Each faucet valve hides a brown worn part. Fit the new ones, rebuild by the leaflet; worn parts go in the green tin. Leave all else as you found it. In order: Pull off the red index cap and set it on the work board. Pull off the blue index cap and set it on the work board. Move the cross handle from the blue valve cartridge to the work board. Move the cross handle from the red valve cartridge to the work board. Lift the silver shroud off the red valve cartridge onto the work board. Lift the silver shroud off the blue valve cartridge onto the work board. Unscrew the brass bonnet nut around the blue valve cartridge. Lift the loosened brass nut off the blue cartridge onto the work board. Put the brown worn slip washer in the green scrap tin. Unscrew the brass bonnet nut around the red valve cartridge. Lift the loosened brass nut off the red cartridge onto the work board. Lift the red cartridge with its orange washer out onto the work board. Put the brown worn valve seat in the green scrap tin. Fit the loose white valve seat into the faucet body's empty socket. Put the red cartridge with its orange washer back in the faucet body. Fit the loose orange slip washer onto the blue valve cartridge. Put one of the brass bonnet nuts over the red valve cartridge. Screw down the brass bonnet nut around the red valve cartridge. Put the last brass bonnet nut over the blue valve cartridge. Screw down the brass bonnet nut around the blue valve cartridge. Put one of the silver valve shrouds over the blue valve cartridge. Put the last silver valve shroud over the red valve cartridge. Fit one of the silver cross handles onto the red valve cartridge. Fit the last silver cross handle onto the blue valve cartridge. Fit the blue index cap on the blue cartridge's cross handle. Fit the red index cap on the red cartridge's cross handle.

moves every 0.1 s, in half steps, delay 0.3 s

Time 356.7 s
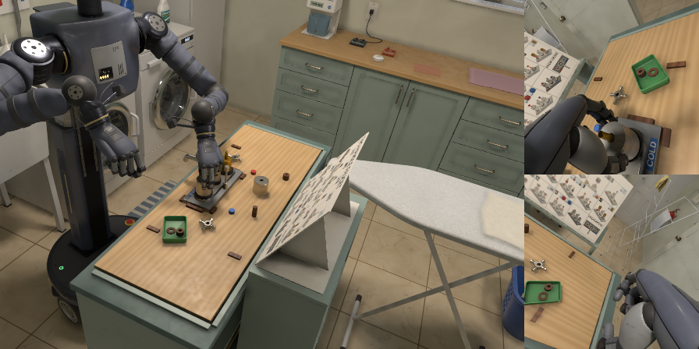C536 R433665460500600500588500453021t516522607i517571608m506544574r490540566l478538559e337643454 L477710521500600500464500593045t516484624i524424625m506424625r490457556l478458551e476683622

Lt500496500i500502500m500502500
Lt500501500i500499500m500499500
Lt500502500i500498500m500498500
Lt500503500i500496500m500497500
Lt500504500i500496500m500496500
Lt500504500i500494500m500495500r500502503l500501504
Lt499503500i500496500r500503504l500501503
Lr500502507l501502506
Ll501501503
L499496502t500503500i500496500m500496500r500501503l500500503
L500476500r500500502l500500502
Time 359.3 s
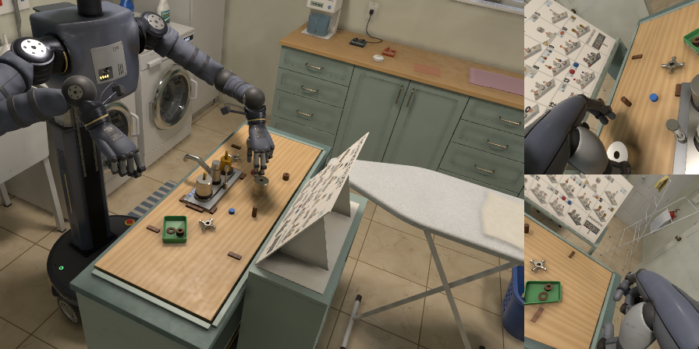C536 R433665461500600500588500453021t516522607i517571608m506544574r490540566l478538559e337643454 L520703539500600500464500593066t515493624i524413625m506413625r490460566l479461559e484672634

hold
hold
L502518501
L502536501e495506504
L500542500
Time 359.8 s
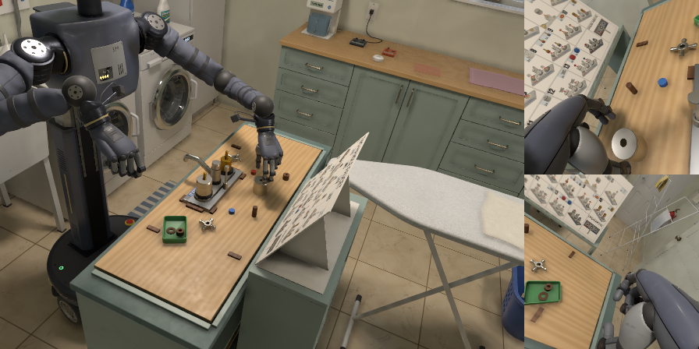C536 R433665460500600500588500453021t516522607i517571608m506544574r490540566l478538559e337643454 L524709540500600500464500593066t515493624i524413625m506413625r490460566l479461559e483673634

L500534500t500496500i500504500m500504500
L499526502t500488500i500512500m500512500
L499518502m500512500
L500510500t500489500i500511500m500511500
L500504500t500498500i500500499m500500499
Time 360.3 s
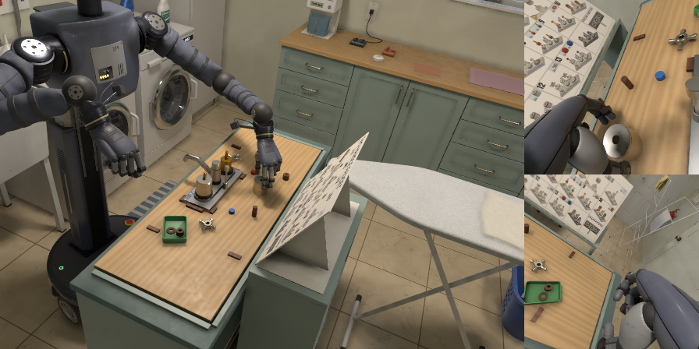C536 R433665461500600500588500453021t516522607i517571608m506544574r490540566l478538559e337643454 L524717540500600500464500593062t515492625i524415626m506415625r490460566l479461559e481675634

Lt500491499i499502500m500502499r500499498l500500498
Lt501484497i499505499m500505498r500500497
L500502500i499507499m500507498r500500497l501500497
Lt501483497i499510499m500510498r500500497
L500498500t500483497r500500497l501499498
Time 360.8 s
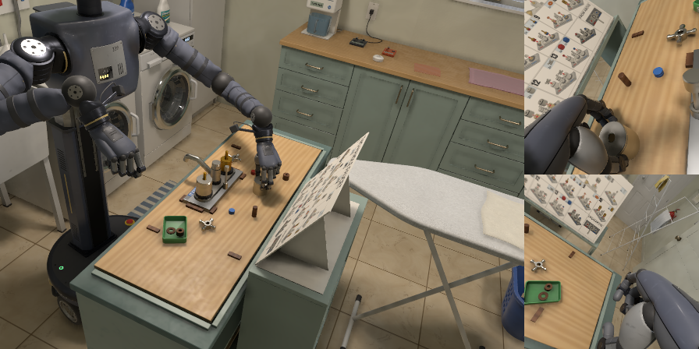C536 R433665461500600500588500453021t516522607i517571608m506544574r490540566l478538559e337643454 L524719540500600500464500593047t515484625i523422625m506422625r490459565l479460558e481676634

L500478500r500500497l500500498
L496454502r500500497l500500498
L483426509
L467408517r500499497l500499498
L450406525
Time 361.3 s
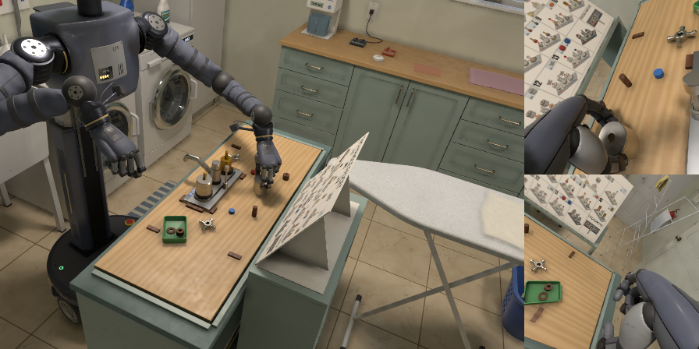C536 R433665460500600500588500453021t516522607i517571608m506544574r490540566l478538559e337643454 L524716540500600500464500593045t515483624i523423626m506423625r490460560l479460555e481675634

L438414531
L426424537r500499499l500499498
L420434542
L416452544
L418470540r499499499
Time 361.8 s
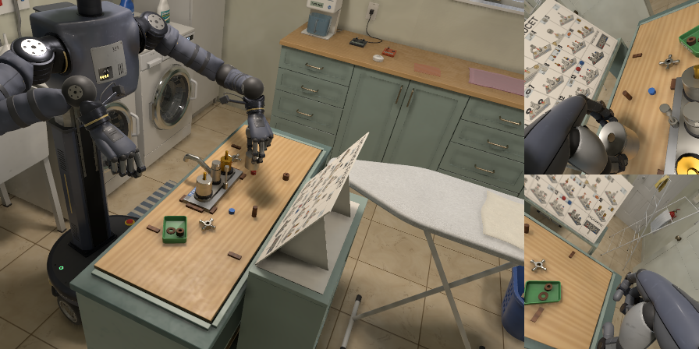C536 R433665460500600500588500453021t516522607i517571608m506544574r490540566l478538559e337643454 L510692547501600500464500593045t515483624i523424626m506423625r490459557l478459552e484669644

L437498529
L461520518
L481522508
hold
hold
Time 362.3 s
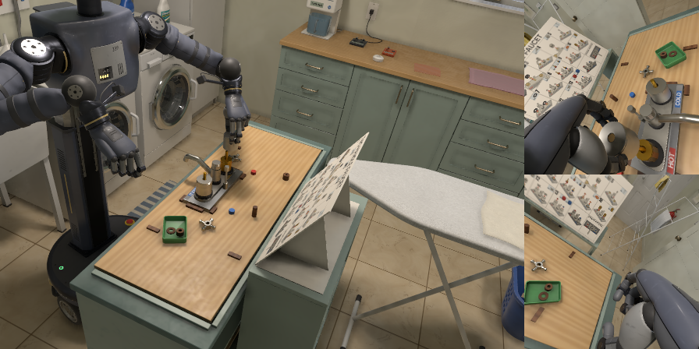C536 R433665461500600500588500453021t516522607i517571608m506544574r490540566l478538559e337643454 L493686556501600500464500593045t515483624i523424626m506423625r490458556l478458551e482668652

hold
L499502502
L499506502
L500512500
L498520499
L498528499
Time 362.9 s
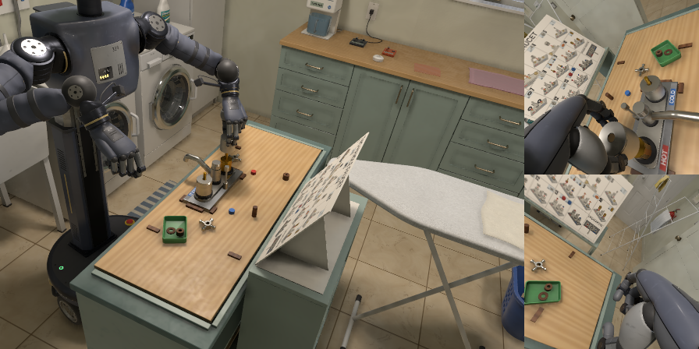C536 R433665461500600500588500453021t516522607i517571608m506544574r490540566l478538559e337643454 L492689557500600500464500593045t515483624i523424626m506423625r489458556l478458551e481669654

L500536500
L500550500
L499562502
L499558502
L500544500e491510508
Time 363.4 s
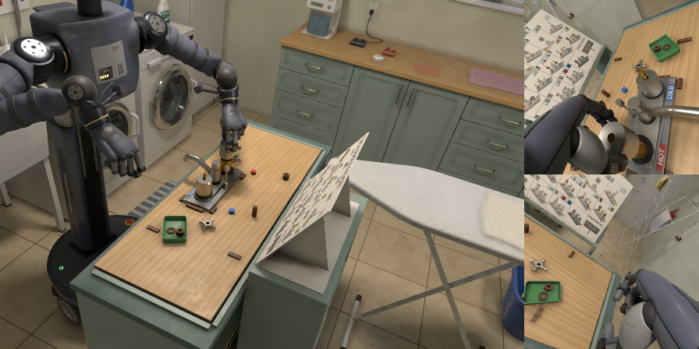C536 R433665460500600500588500453021t516522607i517571608m506544574r490540566l478538559e337643454 L492696556500600500464500593045t515483624i523424626m506423625r489458556l478458551e479671655

L500532500e495504506
L500520500
L500510500
hold
hold
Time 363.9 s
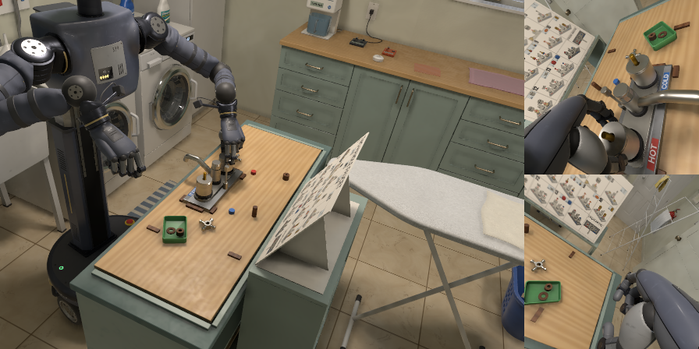C536 R433665461500600500588500453021t516522607i517571608m506544574r490540566l478538559e337643454 L492709556500600500464500593045t515483624i523424626m506423625r489458556l478458551e476675658

hold
Lt501491499i500505499m500505499
Lt500499500i500501500m500501500
Lt500501500i500498500m500498500
Lt500502500i500497500m500497500
Lt500503500i500496500m500496500
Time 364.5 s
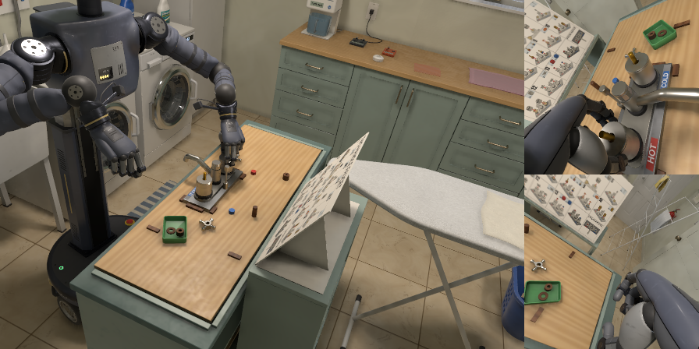C536 R433665461500600500588500453021t516522607i517571608m506544574r490540566l478538559e337643454 L492709556500600500464500593046t515485624i524423626m506423625r489458556l478458551e475675658

Lt500506500i500494500m500495500r500501502l500501501
Lt500504500r501503503l501503503
Lr500501506l501502505
Lr500501504
Lr500500503l500500502
L499486502r500500502l500500503
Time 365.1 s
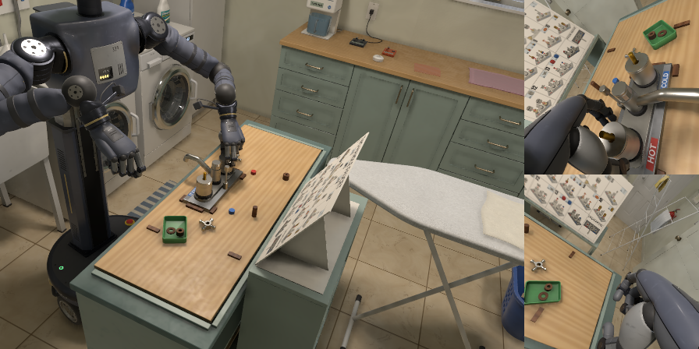C536 R433665461500600500588500453021t516522607i517571608m506544574r490540566l478538559e337643454 L492709556500600500464500593059t515490625i524416626m506417625r490460559l478460553e476675658

L500462500r500500502
L502442507t500495500i500504500m500505500r500500504l501500503
L504434518r500500503
L509446537i500504500
L516468561i500501500
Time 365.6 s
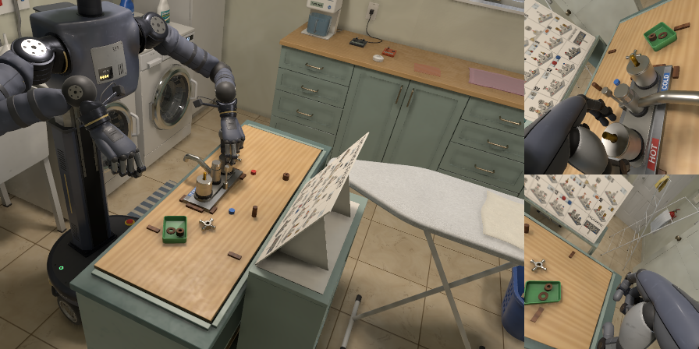C536 R433665461500600500588500453021t516522607i517571608m506544574r490540566l478538559e337643454 L492706556500600500464500593060t515491624i524416626m506416625r490460563l478461558e476674657

L522500580t500492499i500504499m500504499r500500498l500500499
L524528587t500498500i500502500m500501500r500500499l500500501
L523552581t500492499i500505499m500504499r500500498l500500499
L519572567t500503500i500499500m500498500r500500501l500500501
L513580548i500499500
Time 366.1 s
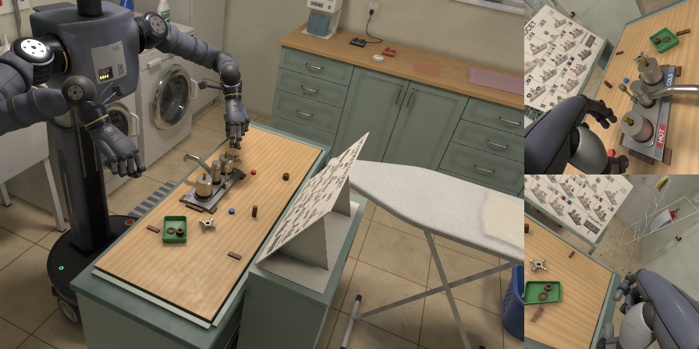C536 R433665460500600500588500453021t516522607i517571608m506544574r490540566l478538559e337643454 L495696568500600500464500593048t515484624i524421625m506422625r490460566l479461559e476665669

L506578525m500498501
L503558510
L500528503
L500506500
hold
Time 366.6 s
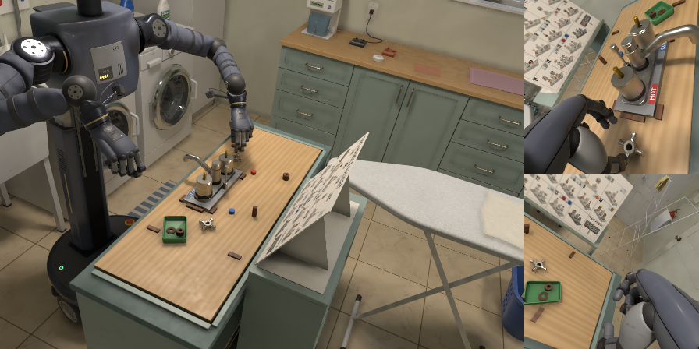C536 R433665461500600500588500453021t516522607i517571608m506544574r490540566l478538559e337643454 L499715584500600500464500593047t515484624i524422625m506422625r490460566l479461560e467660683

hold
hold
L500516500
L502532501
L500536500
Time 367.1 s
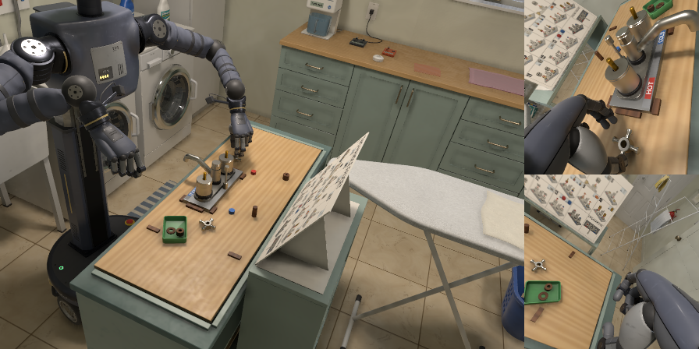C536 R433665461500600500588500453021t516522607i517571608m506544574r490540566l478538559e337643454 L499717584500600500464500593048t515484624i524422625m506422625r490460566l479461560e467661682

L500528500
L500522500
L502518501
hold
hold
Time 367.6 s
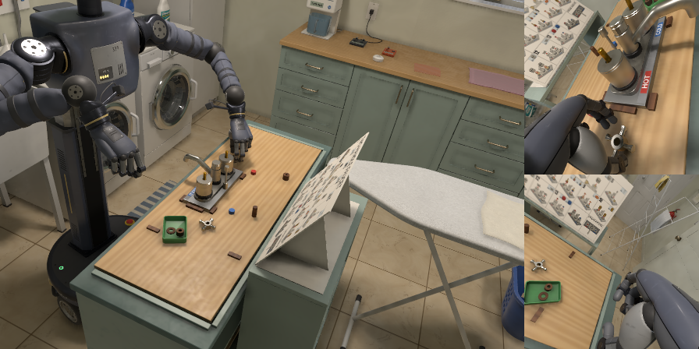C536 R433665461500600500588500453021t516522607i517571608m506544574r490540566l478538559e337643454 L499723584500600500464500593048t515484624i524422625m506422625r490460566l479461560e466664682

hold
L500500500t500491500i500508500m500508500
Lt500488500i500512500m500512500
Lt500488500i500512500m500512500
Lt500490500i500510500
Lt500500499i500501500m500501499
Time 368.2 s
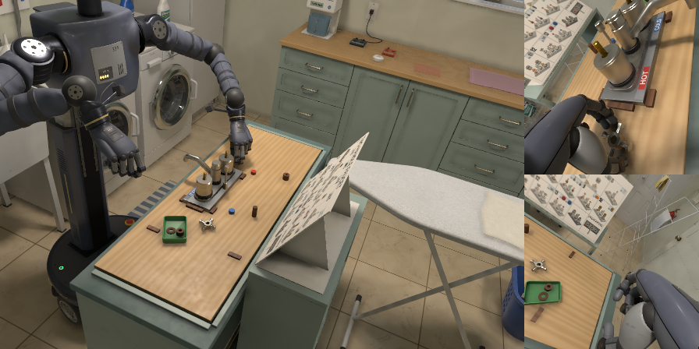C536 R433665461500600500588500453021t516522607i517571608m506544574r490540566l478538559e337643454 L500726584500600500464500593044t515483624i524423625m506424625r490460566l479461560e466665681

Lt501495498i499501499m500502498r500500499l500500499
Lt501491497i499503498m500504497r500500497l501500497
Lt501489497m500505498
Lt501490498i500505499m500505499r500500497l501499497
Li500505499r500500497l501500497
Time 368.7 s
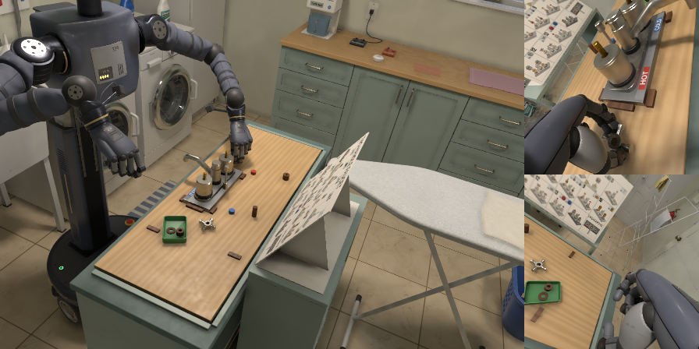C536 R433665461500600500588500453021t516522607i517571608m506544574r490540566l478538559e337643454 L500726584500600500464500593029t515476624i524432626m506432625r490460566l479461560e466665681

hold
Lr500500497l500500498
Lt500494499i500503499m499503499r500499497l500500498
L498488499l500500498
L498470499r500499498l500499498
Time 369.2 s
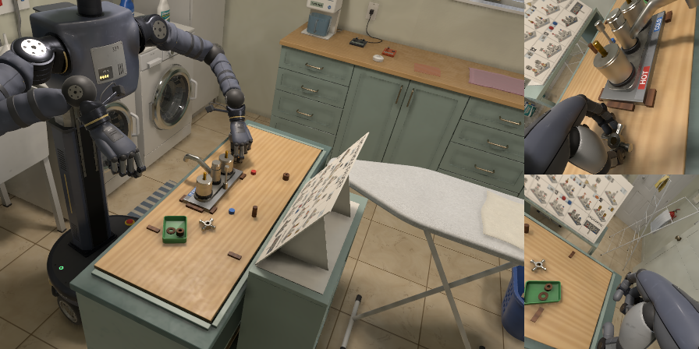C536 R433665461500600500588500453021t516522607i517571608m506544574r490540566l478538559e337643454 L500726584500600500464500593027t515474624i523433625m507433625r490460560l479461555e466665681

L499444494m500503499
L497422485
L492410471i500503500r499499499l500499499
L487412457499500502500
L486418443t501491498i500504499m500504499r500499499
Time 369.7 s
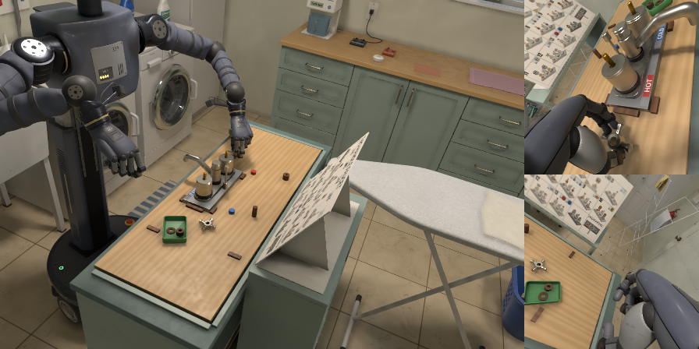C536 R433665461500600500588500453021t516522607i517571608m506544574r490540566l478538559e337643454 L499715583500600500464500593027t515475624i523433625m506433625r490459557l479460552e468661682

L483426431t501490498r500498499
L479442423t501489498m499505499
L478460420
L483484431t501490498i500505499m499505498
L487510452
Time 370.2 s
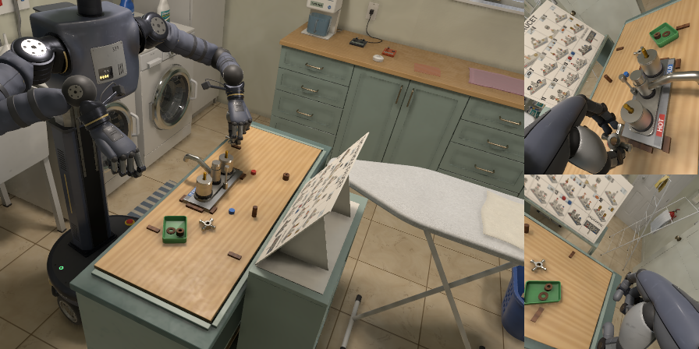C536 R433665461500600500588500453021t516522607i517571608m506544574r490540566l478538559e337643454 L496696569500600499464500593027t515475624i524433625m507433625r490457556l478459551e474664672

L492520474t501492498i500504499m500504498
L496514492t500494499i500503500m500503499
hold
hold
L500498500
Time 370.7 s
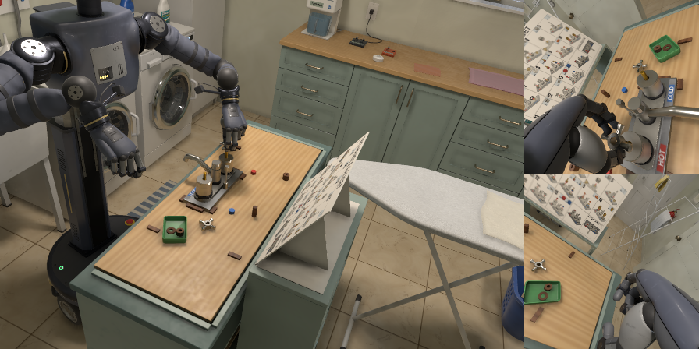C536 R433665461500600500588500453021t516522607i517571608m506544574r490540566l478538559e337643454 L492695556500600500464500593027t515475624i524433625m506433625r490457556l478459551e479671655

hold
hold
L502502497
L504506495
L501514496
L500520497
